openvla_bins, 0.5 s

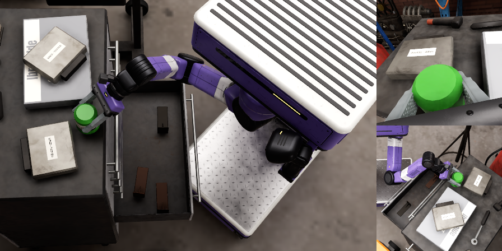R -342 -19 1523, -76 57 31, -48 -81 32, 67. Camera 2424, 8 -41 -91

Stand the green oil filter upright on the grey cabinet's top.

128 130 131 128 128 128 208
